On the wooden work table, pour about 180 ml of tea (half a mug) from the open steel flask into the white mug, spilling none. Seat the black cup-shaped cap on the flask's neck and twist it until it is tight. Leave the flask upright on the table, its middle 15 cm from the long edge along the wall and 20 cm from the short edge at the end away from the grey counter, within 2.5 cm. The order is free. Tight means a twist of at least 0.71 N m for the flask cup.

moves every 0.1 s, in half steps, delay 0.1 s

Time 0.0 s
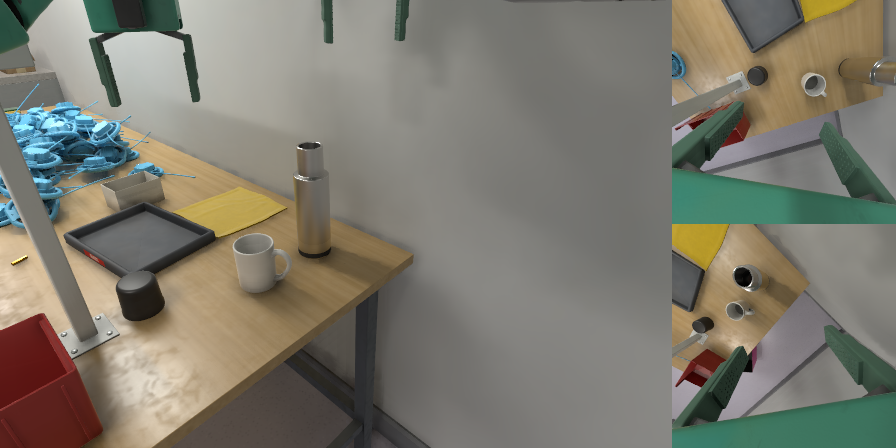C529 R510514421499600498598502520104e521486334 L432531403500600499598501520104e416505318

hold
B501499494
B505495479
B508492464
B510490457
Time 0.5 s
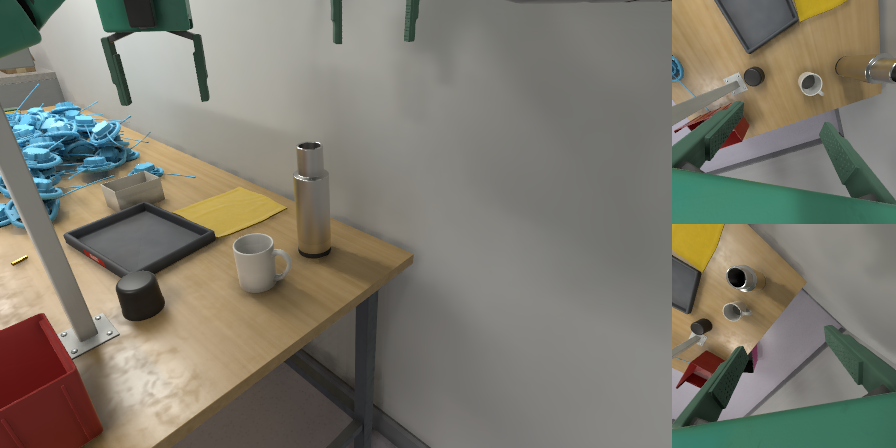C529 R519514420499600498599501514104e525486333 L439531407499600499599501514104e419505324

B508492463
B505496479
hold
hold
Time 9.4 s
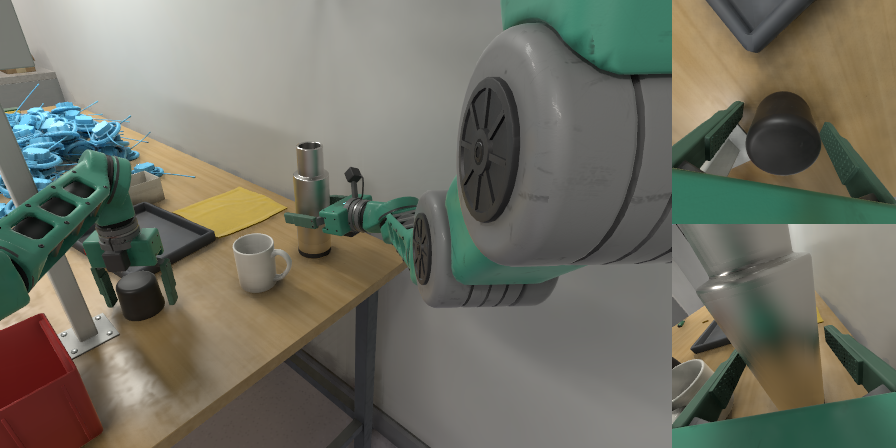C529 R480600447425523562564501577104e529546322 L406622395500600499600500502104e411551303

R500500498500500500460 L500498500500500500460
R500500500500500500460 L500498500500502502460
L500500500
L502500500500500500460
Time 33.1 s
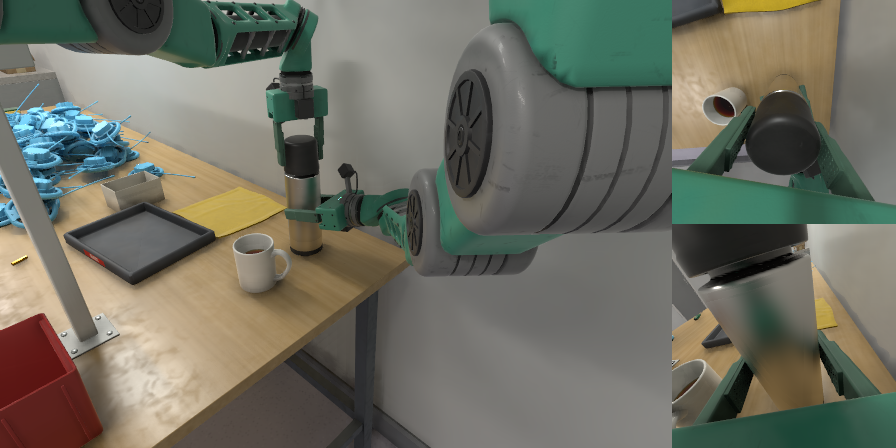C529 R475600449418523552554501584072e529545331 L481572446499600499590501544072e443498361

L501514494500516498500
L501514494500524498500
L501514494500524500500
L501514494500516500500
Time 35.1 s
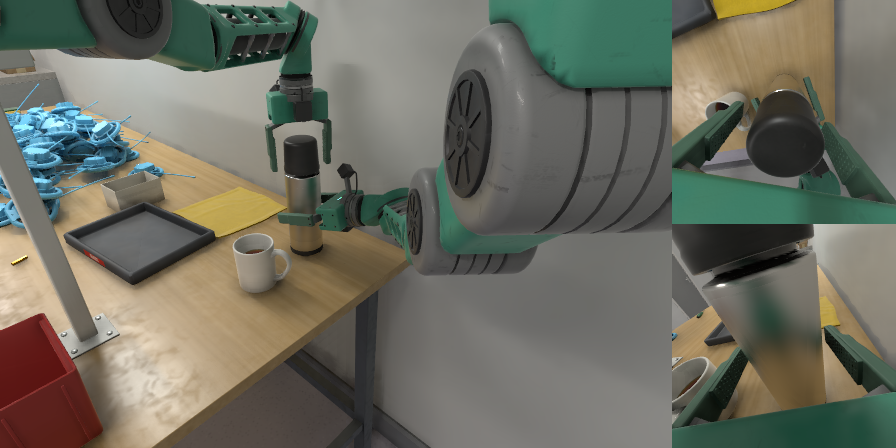C529 R476600448417523550552501585104e529545330 L481571445500600499592501538104e443499361

R541492472 L498440500500458500500
R552486465 L498428500500450500500
R558482462 L498430500500448500500
R560478463 L502440500500456500500
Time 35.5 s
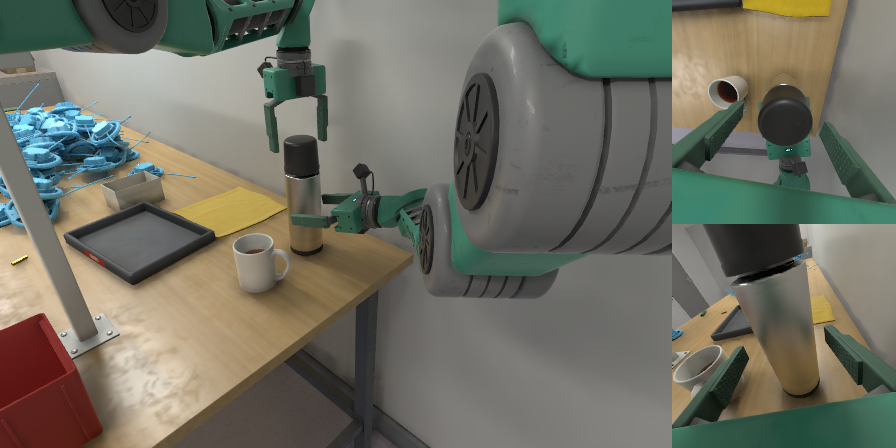C529 R486597441417524551552501585104e531546322 L481558445500600499575500566104e442497360

R556478466 L502454500498468500500
R540482474 L500474500498482500500
R527486482 L500488500500492500500
R514492490
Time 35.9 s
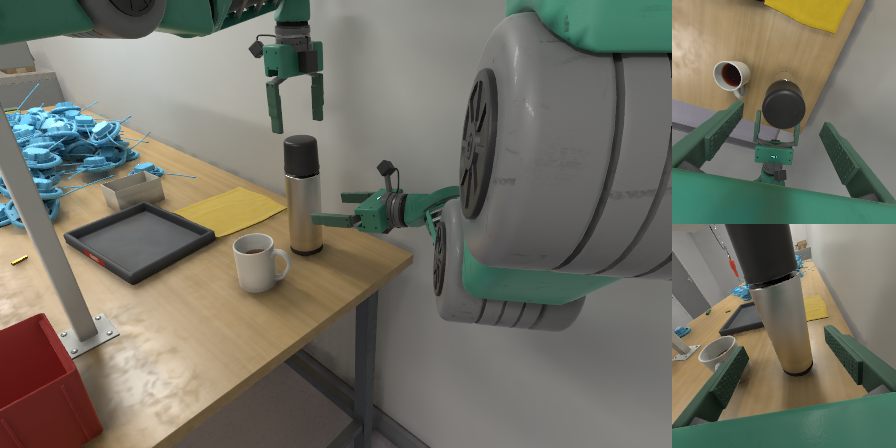C529 R495594436417524551552501585104e532546316 L482552446501600499564500577104e442495360

hold
hold
hold
hold
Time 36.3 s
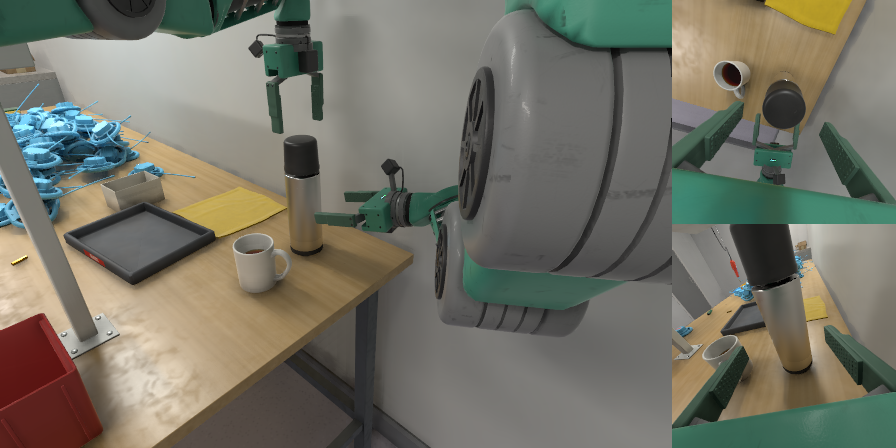C529 R496593435417523550552501585104e532546315 L482552446500600499564500577104e442495360

hold
hold
hold
hold
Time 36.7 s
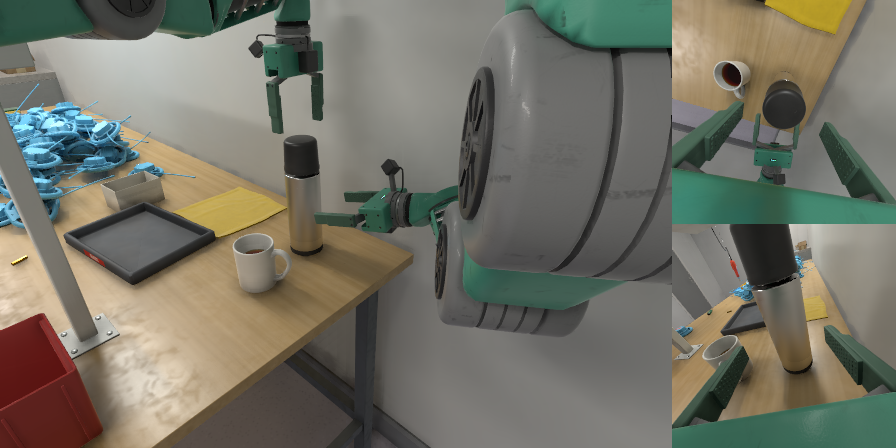C529 R496593435417523550552501585104e532546315 L482552446500600499564500577104e442495360

hold
hold
hold
hold
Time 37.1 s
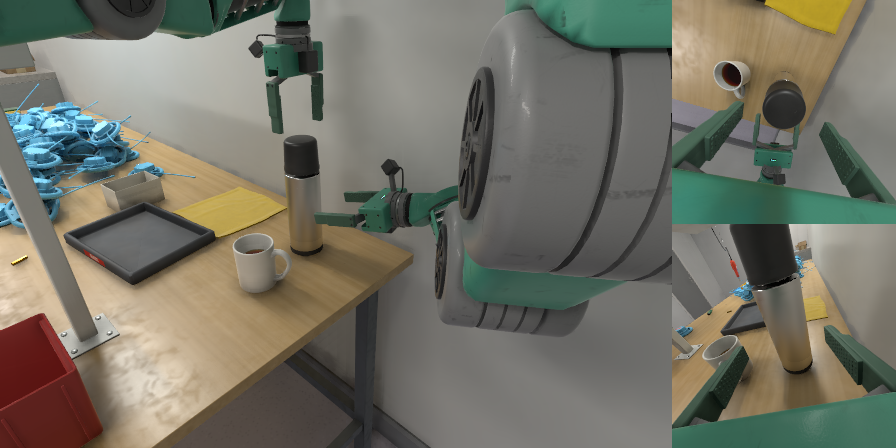C529 R496593435417523550552501585104e532546315 L482552446500600499564500577104e442495360

hold
hold
hold
hold
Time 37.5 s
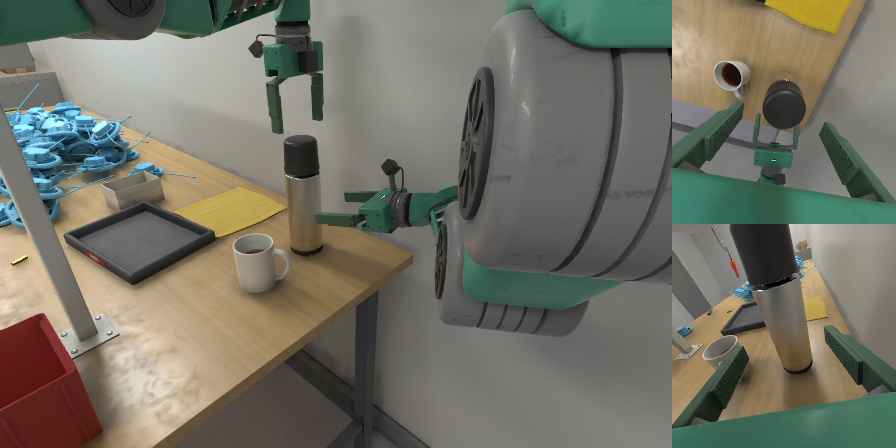C529 R496593435417523550552501585104e532546315 L482552446500600499564500577104e442495360

done
